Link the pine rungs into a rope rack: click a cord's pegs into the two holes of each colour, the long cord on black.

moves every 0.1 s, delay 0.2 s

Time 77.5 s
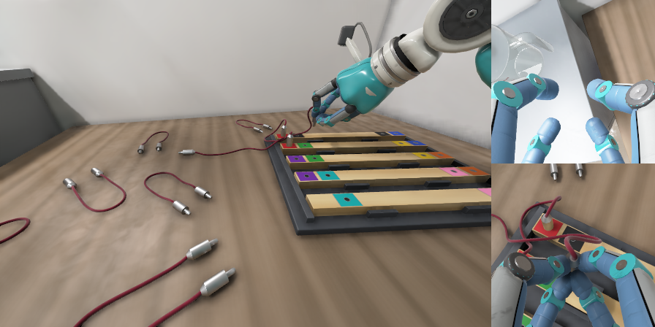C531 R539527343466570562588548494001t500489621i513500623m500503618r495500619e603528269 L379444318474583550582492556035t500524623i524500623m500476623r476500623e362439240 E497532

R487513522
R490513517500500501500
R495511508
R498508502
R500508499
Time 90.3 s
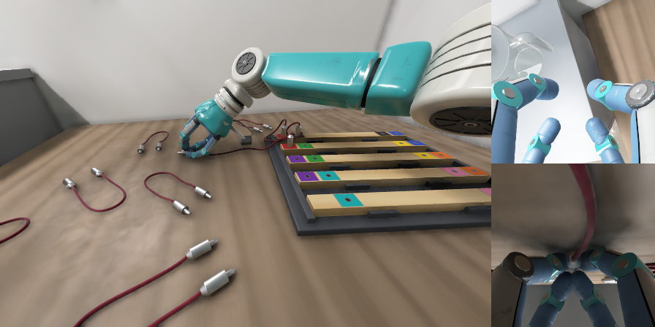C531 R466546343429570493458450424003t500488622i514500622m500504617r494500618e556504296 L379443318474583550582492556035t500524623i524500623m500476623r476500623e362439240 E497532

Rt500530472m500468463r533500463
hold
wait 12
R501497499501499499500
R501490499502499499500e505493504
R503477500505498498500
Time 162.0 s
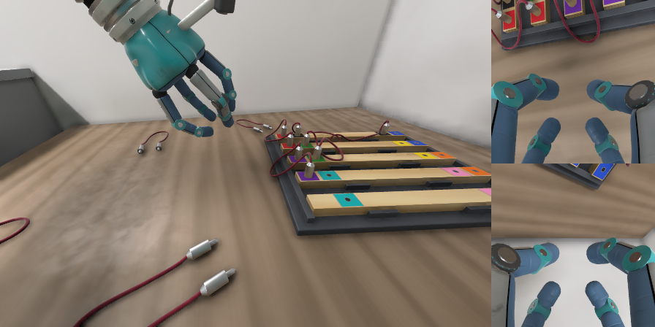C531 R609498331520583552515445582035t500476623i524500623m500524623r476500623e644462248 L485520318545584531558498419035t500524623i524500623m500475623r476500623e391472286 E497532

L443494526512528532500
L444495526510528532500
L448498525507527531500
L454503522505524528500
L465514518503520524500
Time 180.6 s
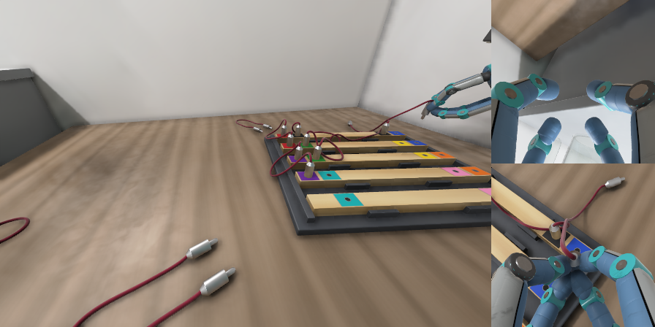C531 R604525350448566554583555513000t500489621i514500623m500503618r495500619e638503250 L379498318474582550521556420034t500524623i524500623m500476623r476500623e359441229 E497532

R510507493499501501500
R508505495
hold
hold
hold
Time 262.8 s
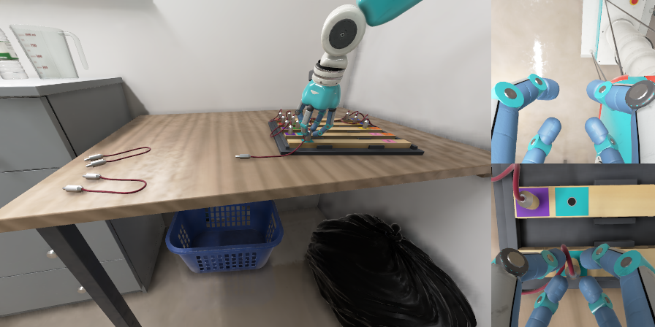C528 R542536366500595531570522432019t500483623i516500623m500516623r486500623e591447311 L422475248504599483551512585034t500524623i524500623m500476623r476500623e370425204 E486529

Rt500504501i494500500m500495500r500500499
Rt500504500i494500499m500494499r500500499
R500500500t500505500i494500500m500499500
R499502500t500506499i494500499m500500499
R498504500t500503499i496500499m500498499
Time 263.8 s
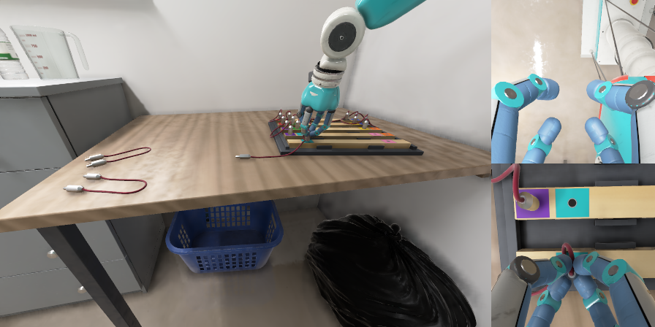C528 R542537367500595532570523432006t500490623i509500624m500510624r489500622e590448312 L422475248504599484551512585034t500524623i524500623m500476623r476500623e369425205 E486529

Rt500513493i481500489m500481489r516500491
Ri480500488m500480489r517500491
Rt500514492i479500487m500479488r518500490
Rt500515491i478500485m500478486r519500488
R500510497t500516490i477500484m500477485r520500487
R500513496t500517490i476500484m500476484r521500487
R500515496t500517489i475500483m500475483r522500486
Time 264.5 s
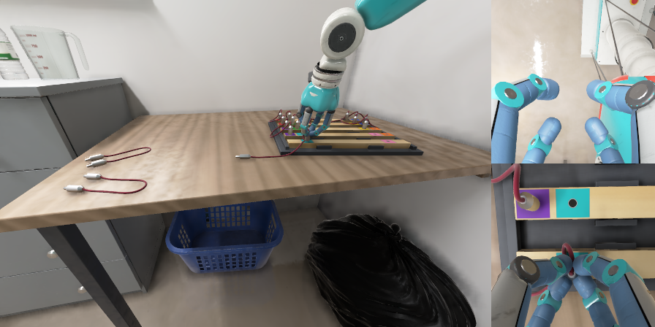C528 R542537366500595532570523432006t500490623i509500624m500509623r489500622e590448312 L422475248504599484551512585034t500524623i524500623m500476623r476500623e370425205 E486529

R500515497t500518489i474500482m500474482r523500485
Rt500519488i473500481m500473481r524500484
Ri472500480m500472480r525500483
R500514498t500520487i471500478m500471479r526500482
R500508498t500521486i470500477m500470478r527500481
R500503499t500522485i469500475m500469476r528500479
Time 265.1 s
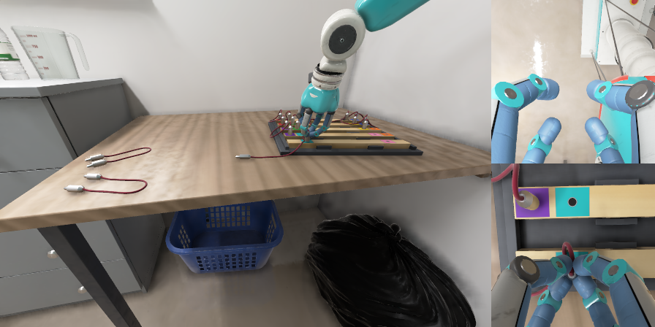C528 R542537366500594533569524432005t500490623i508500623m500509623r489500622e590448312 L422475248504599484551512585034t500524623i524500623m500476623r476500623e369425205 E486529

R499502499i468500474m500468475r529500478
R499502499t500523484i467500473m500467474r530500477
Rt500524483i467500472m500466472r531500476
Rt500524482i466500471m500466471r532500475
hold
R499500499t500516488i476500481m500475481r523500483
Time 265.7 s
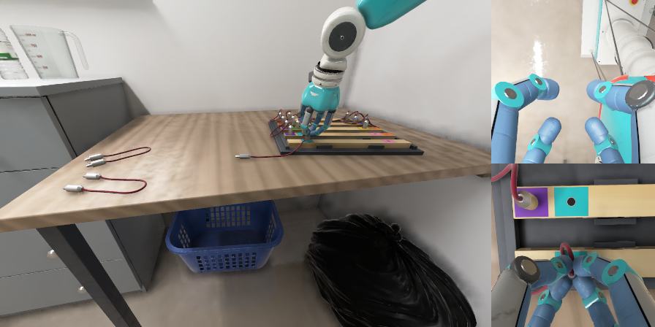C528 R542537366500595532570523432005t500491623i508500623m500509623r489500622e591448311 L422475248504599483551512585034t500524623i524500623m500476623r476500623e369425205 E486529

R499499499t500499497i497500495m500496495r504500496
R499498500500500500500t500487501i514500500m500513500r489500501
Rt500485501i516500500m500515500r486500501
Rt500487501i516500501m500516501r485500502
R500499499t500495500i508500501m500508501r493500501
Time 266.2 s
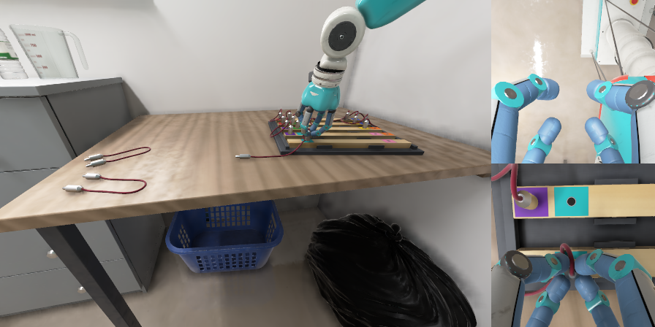C528 R542536366500595531570522432017t500483622i514500622m500514622r485500622e591448311 L422475248504599483551512585034t500524623i524500623m500476623r476500623e369425204 E486529

Rm500502500r498500500
Rt500501500i500500501m500499500r501500500
Ri499500500
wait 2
R501497499t500505500i495500500m500496500r505500500
R502496499500501499500
Rt500505500i495500500m500495500r505500500
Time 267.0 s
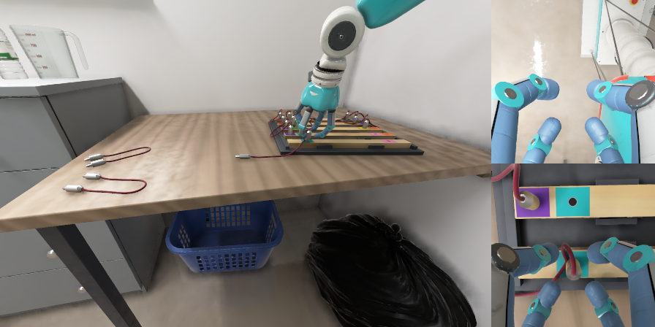C528 R542536366500595531570522432034t500476623i524500623m500524623r476500623e591448311 L422475248504599483551512585034t500524623i524500623m500476623r476500623e370425204 E486529

Rt500505500i495500500m500495500r505500500
Rt500504500i495500500m500495500r505500500
Rt500505500i495500500m500495500r505500500
Rt500505500i494500500m500495500r506500500
Rt500505500i494500500m500495500r506500500
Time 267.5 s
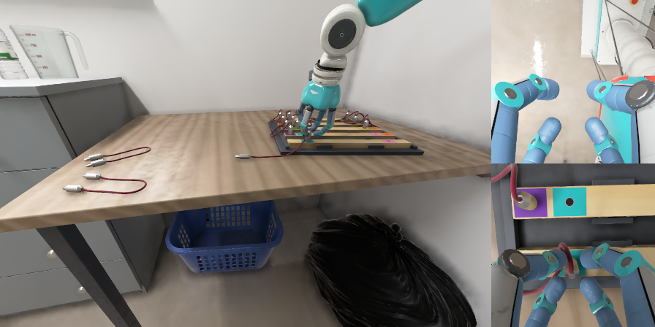C528 R543536366501595531569522431019t500484623i516500623m500517623r484500623e591447311 L422475248504599483551512585034t500524623i524500623m500476623r476500623e370425204 E486529

Rt500505500i494500500m500495500r506500500
Rt500505500i494500499m500495500r501500499
R499500499t500505500i493500499m500495500e497498500
R498502499t500501500i493500499m500499500e495499501
R498504499t500500499m500500499
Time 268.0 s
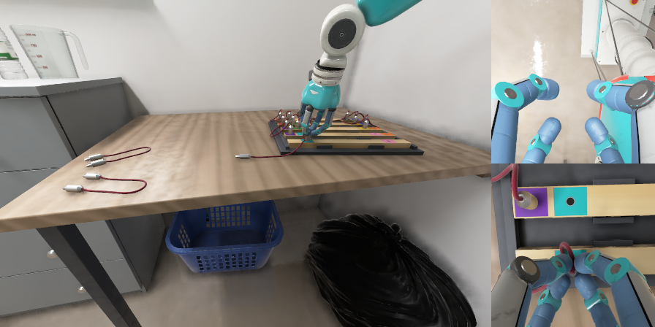C528 R542536366501595531569522431008t500490624i510500624m500511624r487500624e591447311 L422475248504599483551512585034t500524623i524500623m500476623r476500623e370425204 E486529

R499507499t500509495i487500492m500487493r511500495
R500508499t500511494i486500491m500485492r513500494
R499509499t500511495i485500491m500485493r513500494
Rt500512494i483500490m500484491r513500493
R500509498t500513494i482500490m500483491r514500493
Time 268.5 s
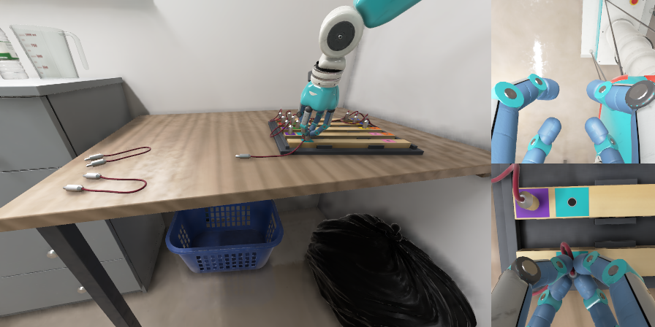C528 R542536366501595532569523431007t500491624i510500624m500511623r489500622e589447312 L422474248504599484551512585034t500524623i524500623m500476623r476500623e370425205 E486529

Rt500513493i481500489m500482490r515500492
Rt500514492i479500488m500481489r517500491
Rt500515491i478500486m500479488r518500489
Rt500516491i477500486m500478487r519500489
R501510497t500517490i476500484m500477486r520500487
R501513497i475500483m500476485r521500487
R501516497t500518489i474500482m500475484r522500486
R500516498t500519488i473500481m500474483r523500485
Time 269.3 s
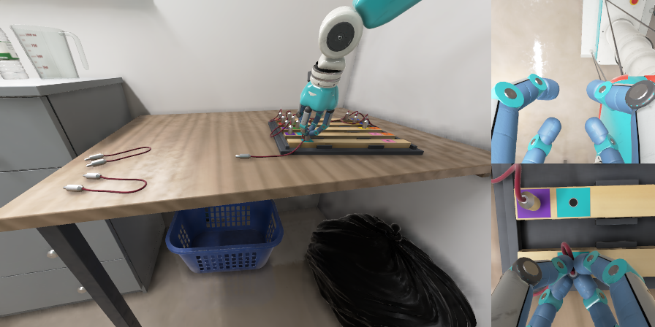C528 R542536366501594533569523431006t500491624i510500624m500510623r490500622e589447312 L422474248504599484551512585034t500524623i524500623m500476623r476500623e370425205 E486529

R500516499t500520488i472500480m500473482r523500484
R499516498t500521487i471500479m500472481r524500483
R499516497t500521486i470500478m500471480r525500482
R500514496t500522485i469500476m500470478r526500481
R500515495497499500500i468500475m500469477r527500480
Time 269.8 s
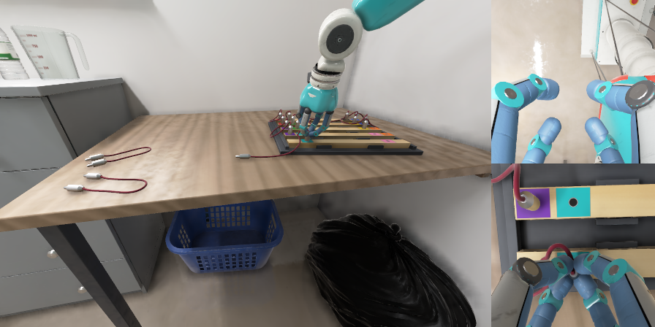C528 R541537366501594533569523431005t500491624i510500624m500510623r491500622e589448312 L422474248504599484551512585034t500524623i524500623m500476623r476500623e369425205 E486529

R501515495t500523484i467500474m500469476r528500479
R502515496t500524483i466500473m500468475r529500478
R503515497t500525482i465500471m500467473r529500476
R503515498t500526481i464500470m500466472r530500475
R503515499i464500469m500466471r531500474
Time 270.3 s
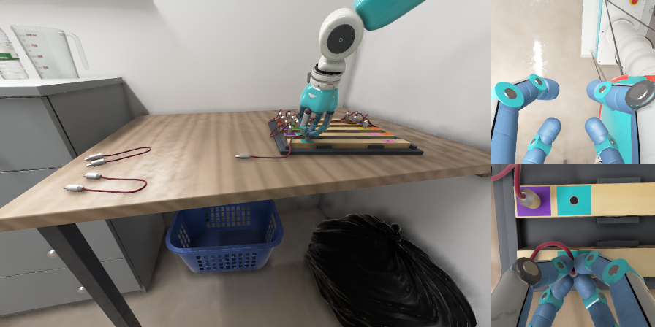C528 R542537366501594533569523432005t500491624i510500624m500510623r491500622e590448312 L422474248504599484551512585034t500524623i524500623m500476623r476500623e370425205 E486529

R502515500t500527480i463500467m500465470r532500473
Rt500527479i462500466m500464469r533500472
R501515500t500528478i462500464m500463467r533500470
R501515499t500529477i461500463m500463466r534500469
R501515498i460500462m500462464r535500468
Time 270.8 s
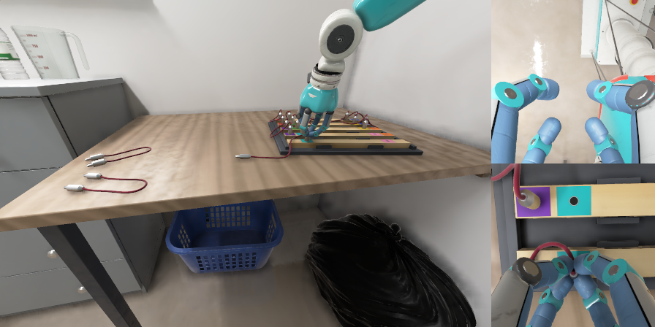C528 R542537366501595533569523432005t500492623i509500624m500510623r491500622e590448312 L422474248504599484551512585034t500524623i524500623m500476623r476500623e370425205 E486529

Rt500530476i460500461m500461463r535500467
R501513498t500530475i459500459m500461462r536500465
R501508498t500531474i459500458m500460460r536500464
R501502499t500531473i458500457m500460459r537500463
R501501499t500532472i458500455m500459457r537500461
R501501499t500530475i459500459m500461462r536500465
Rt500527479i463500466m500465468r532500471
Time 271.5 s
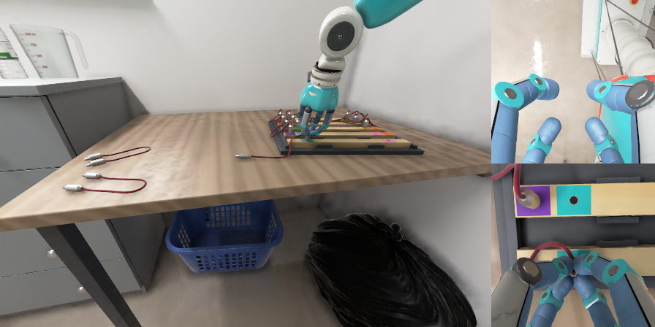C528 R542536366501595531569522431003t500492623i509500624m500509623r492500622e590447311 L422474248504599483551512585034t500524623i524500623m500476623r476500623e370425205 E486529

Rt500524483i467500472m500469475r528500477
Rt500521485i470500476m500472478r525500480
R501500500t500514490i479500484m500481486r517500487
R501499500t500498497i498500495m500500496r499500497
R500498500t500486499i513500499m500514500r486500501
R500498500t500485501i516500500m500517502r484500503
Rt500487501i516500501m500516503r484500503
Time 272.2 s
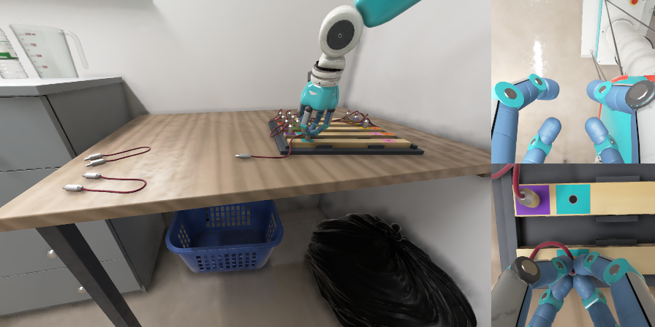C528 R542536365501595530570521431005t500490623i510500623m500508621r491500621e590447311 L422474248504599483551512585034t500524623i524500623m500476623r476500623e370425204 E486529

Rt500495501i507500501m500507502r493500502
Rt500499500r498500500
Rt500501500
Ri499500500m500499500
hold
hold
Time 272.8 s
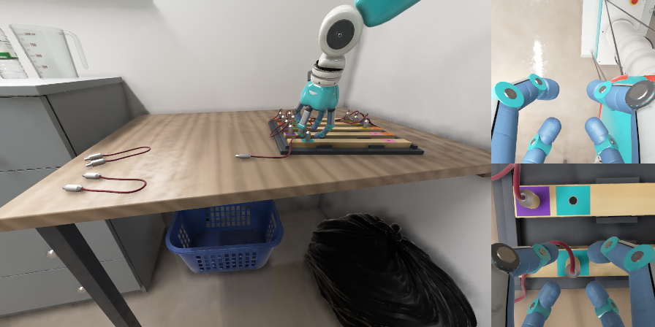C528 R542536366501595531570521431035t500476623i524500623m500524624r476500623e590447311 L422474248504599483551512585034t500524623i524500623m500476623r476500623e370425204 E486529

R500496498
R500493496
R500490492
R500488489e503488495
R500481484
R499474481500502501500
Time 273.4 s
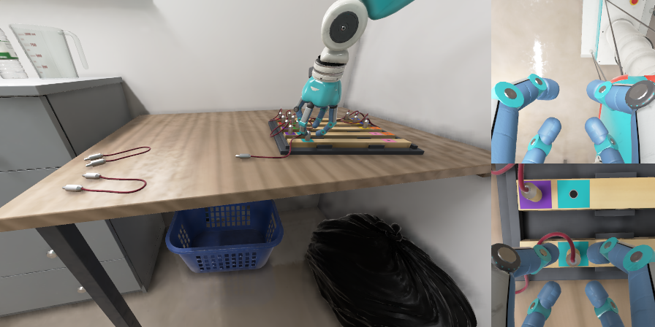C528 R542533363501595531570522432034t500476623i524500623m500524624r476500623e591444310 L422474248504599483551512585034t500524623i524500623m500476623r476500623e370425204 E486529

R496468482499506505500
R491467485497511510500
R484476490494519516500
R478488494490526522500e506502498
R473496496486531526500e503508502
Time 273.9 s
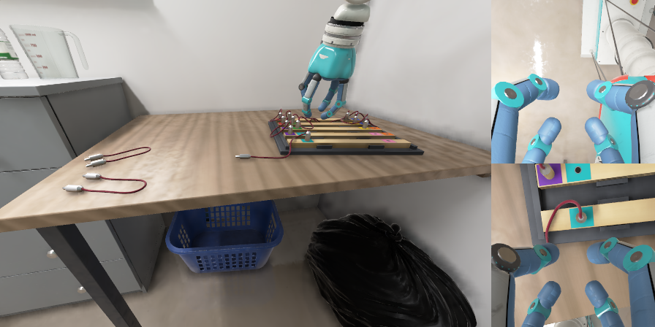C528 R537518354492596527553527420034t500476623i524500623m500524624r476500623e597437305 L422475248504599483551512585034t500524623i524500623m500476623r476500623e370425205 E486529

R470498497483534528500e503512504
R468499497480536528500e502516506
R469500498477535527500e501518507
R470502497474533525500
R472504497474529522500
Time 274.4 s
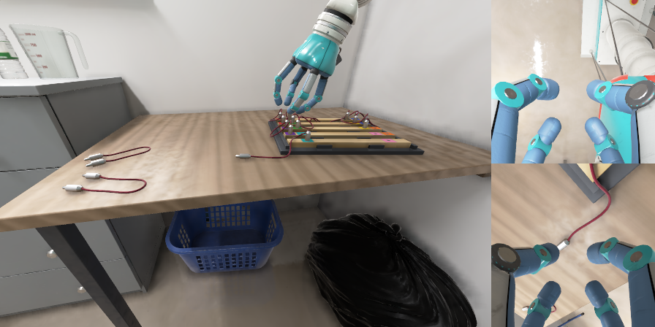C528 R522517353459590513490510401034t500476623i524500623m500524624r476500623e598442306 L422474248504599483551512585034t500524623i524500623m500476623r476500623e370425204 E486529

R476513497476524518500
R481523498479519515500
R487530499485512510500e496531508
R492533499490507506500e496530507
R495526499495504504500e500528503
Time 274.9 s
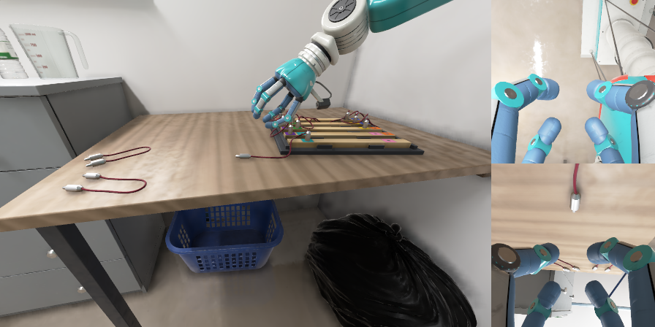C528 R508527351432574501452456424034t500476623i524500623m500524624r476500623e597459311 L422474248504599483551512585034t500524623i524500623m500476623r476500623e369425204 E486529

R498516499497503502500
R499508498
hold
hold
hold
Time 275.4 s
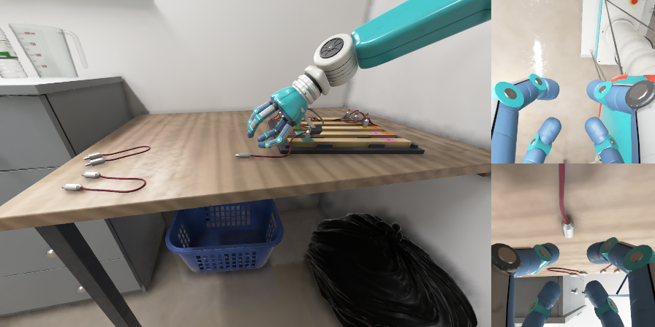C528 R506535351430571500450450429034t500476623i524500623m500524624r476500623e597467313 L422474248505599483551512585034t500524623i524500623m500476623r476500623e370425204 E486529

R496505501501499501500
R491513502
R487518502500499500500
R485518502500498500500
R489514500
R494508499501500500500
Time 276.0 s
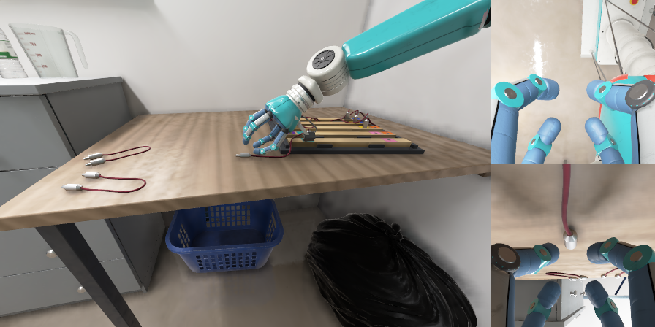C528 R503540352429571499451450429034t500476623i524500623m500524624r476500623e593472314 L422474248504599483551512585034t500524623i524500623m500476623r476500623e370425204 E486529

R497502499
hold
hold
hold
R500501499t500507500i492500500m500491499r508500500
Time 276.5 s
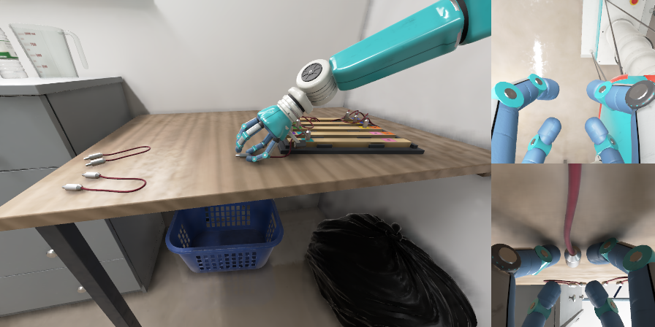C528 R499545352429571499452450428033t500477623i523500623m500524624r476500623e590475315 L422474248504599483551512585034t500524623i524500623m500476623r476500623e370425205 E486529

Rt500511500i489500500m500487499r511500500
R500502499t500511500i489500500m500487499r512500500
R500502500t500506497i490500495m500490495r510500495
Rt500519486i471500478m500474479r527500479
R500502500t500530473i459500458m500464461r536500461
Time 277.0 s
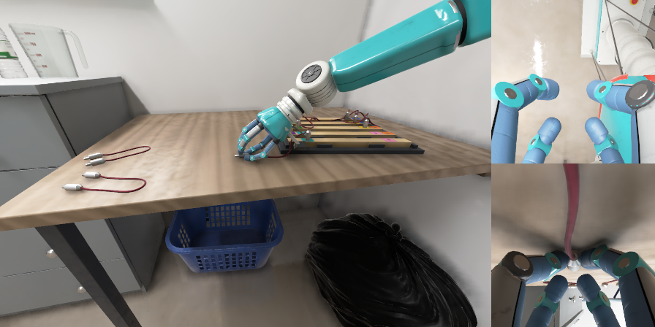C528 R499546352429571499452450428012t500486623i516500624m500511622r488500622e590476315 L422474248504599483551512585034t500524623i524500623m500476623r476500623e370425205 E486529

R500502500t500532470i458500453m500468462r533500462
Rt500530472i459500455m500469466r532500466
Rt500528474i459500454m500470467r531500467
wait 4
R501496499501500499500
R501489499502499499500e500486500
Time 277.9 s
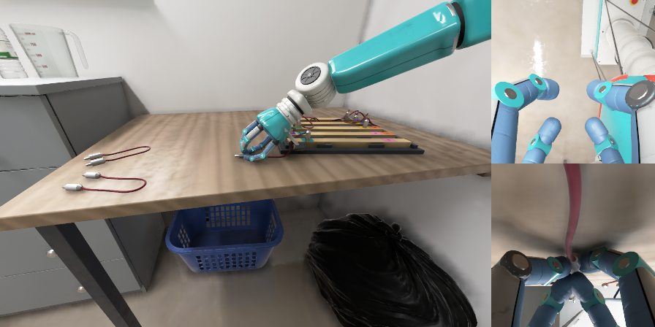C528 R499546353429570499452450428001t500489620i514500621m500503615r495500616e589477315 L422474248504599483551512585034t500524623i524500623m500476623r476500623e370425205 E486529

R502476501507497497500e501475500
R505466501512494495500e504465498
R512462503519490491500
R520460506525487486500
R527463508531482481500
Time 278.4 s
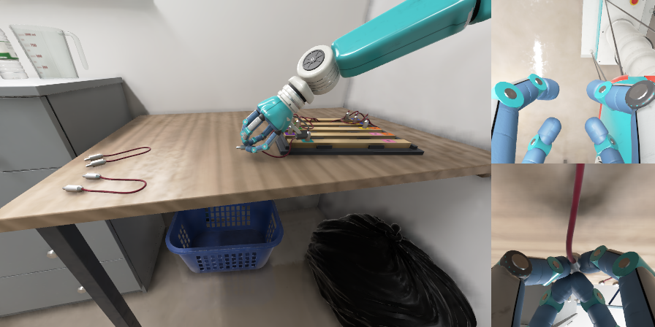C528 R501537353434575504454464419001t500489620i514500621m500503615r495500616e591462314 L422475248504599483551512585034t500524623i524500623m500476623r476500623e370425204 E486529

R533467510535478477500e499445484
R538474512535476473500
R540480512534475469500
R542488513532475466500e507483489
R543495514529475465500e514501495
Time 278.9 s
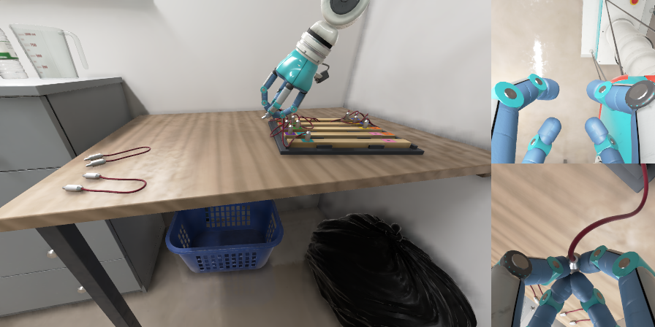C528 R516521358457585531484526405001t500489620i514500621m500503615r495500616e591439308 L422474248504598483551512585034t500524623i524500623m500476623r476500623e370425205 E486529

R539503514525478466500e512509500
R532509512521481468500e503510504
R522517508516485473500e496513508
R513522504511489479500e494519511
R506520501507493486500e494519510
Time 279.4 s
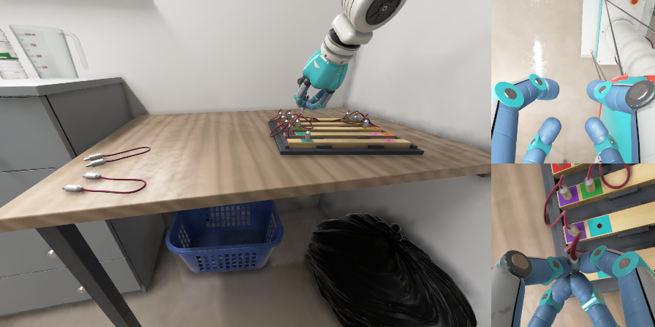C528 R538520366491578562550558436001t500489620i514500621m500503615r495500616e595437305 L422474248504599483551512585034t500524623i524500623m500476623r476500623e369425204 E486529

R502513500504497493500
R500506499502499497500
hold
hold
hold
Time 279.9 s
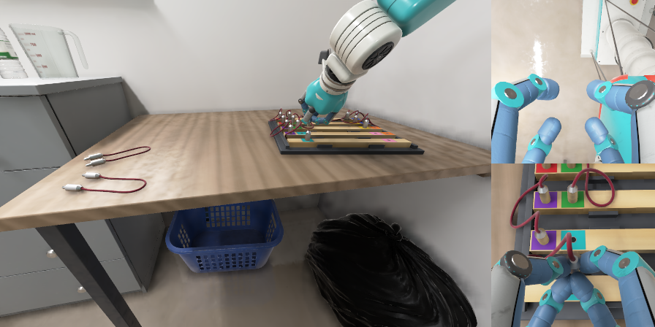C528 R542529368500570571570551450001t500489620i514500621m500503615r495500616e593444309 L422474248505599483551512585034t500524623i524500623m500476623r476500623e370425204 E486529

hold
R500503511
R500508523500501499500
R500511524
R500512519
R501510509
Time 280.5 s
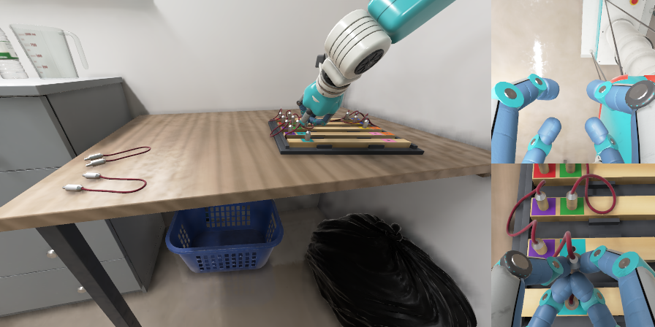C528 R542531373501570571570550449001t500489620i514500621m500503615r495500616e590446311 L422474248504599483551512585034t500524623i524500623m500476623r476500623e369425205 E486529

R500508502
R500507499
R500506500
R500505500
R501505499
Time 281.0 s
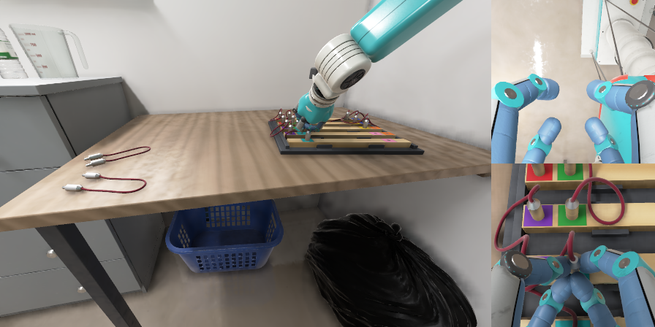C528 R542537378502570571570550449001t500489620i514500621m500503615r495500616e588451313 L422474248504599483551512585034t500524623i524500623m500476623r476500623e370425204 E486529

R501504499
hold
hold
hold
hold
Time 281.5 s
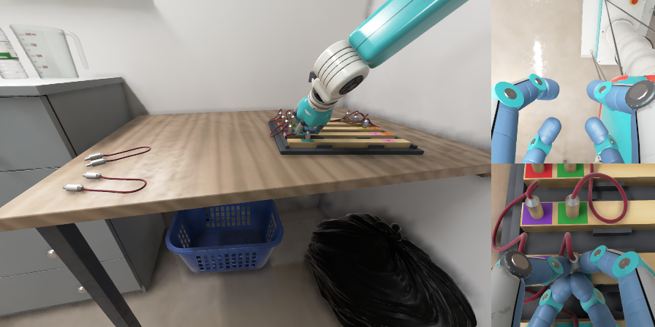C528 R542538378502570572570550449001t500489620i514500621m500503615r495500616e587452314 L422474248504599483551512585034t500524623i524500623m500476623r476500623e370425205 E486529

R501506499
R501510499
R501511499
R501513498
R501514498
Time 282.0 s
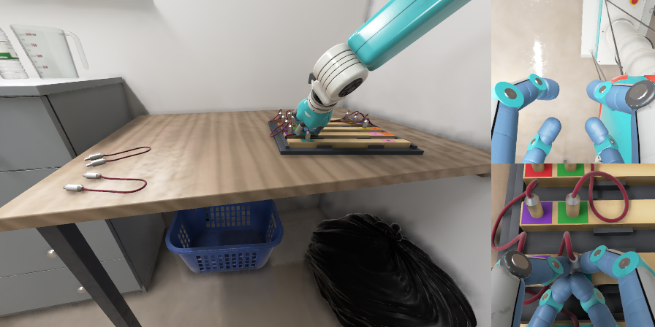C528 R542539379502569572570551450001t500489620i514500621m500503615r495500616e587453314 L422474248504599484551512585034t500524623i524500623m500476623r476500623e370425205 E486529

R501511499
hold
R501509499
R501505499
R501501499
R501500499
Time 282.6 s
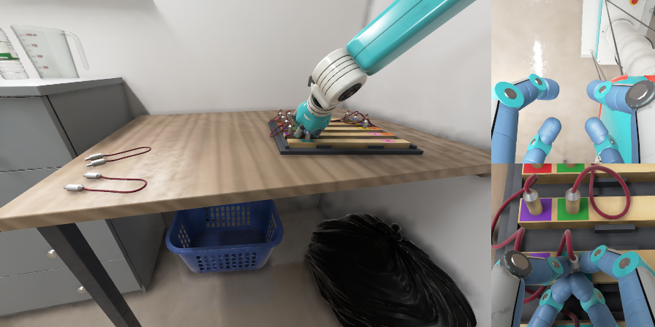C528 R542540379502569573570551450001t500489619i514500621m500503615r495500616e587454314 L422474248504599484551512585034t500524623i524500623m500476623r476500623e370425205 E486529

hold
R501500499
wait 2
R501499499t500523482i464500468m500475476r526500476
Rt500509495i485500492m500490493r510500493
R501498499t500499500i501500500m500501500r500500501
R501497500t500498500i502500500m500502500r499500500
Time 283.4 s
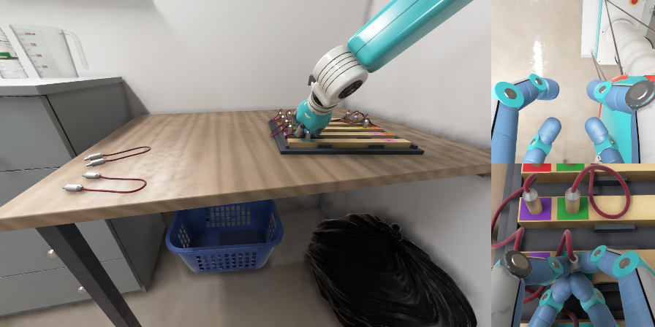C528 R542540378502570571570550449001t500489620i514500621m500503616r494500616e587453314 L422474248504599483551512585034t500524623i524500623m500476623r476500623e370425204 E486529

Rt500497500i502500500m500503500r498500500
R500496499t500497500i502500499m500503500r498500499
R500493496t500493501i505500500m500510503r492500502
R500491492t500490502i506500500m500513505r490500504
R500487486t500493502i505500501m500512505r489500504
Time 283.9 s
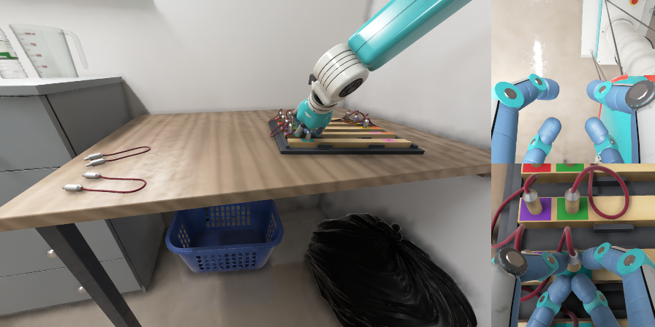C528 R542539378502570571570550449009t500485620i518500622m500507616r490500617e587453313 L422474248504599483551512585034t500524623i524500623m500476623r476500623e370425204 E486529

R499481481m500509504r492500504
R495471479499501502500t500500501i501500501r495500502
R489464479498502505500m500503501
R477469478496505510500
R465478478493508515500
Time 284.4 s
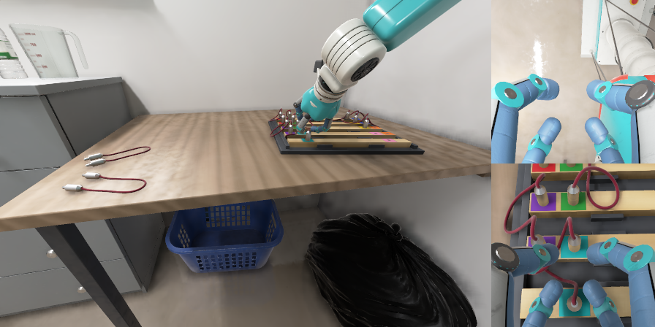C528 R541529369501571571568551448033t500476623i524500623m500522623r478500623e592443309 L422474248504599483551512585034t500524623i524500623m500476623r476500623e370425204 E486529

R452488477490510520500m500501500r499500500e482495504
R443493475488512523500
R439495474487514524500
R439497474486515524500
R439497473485515523500
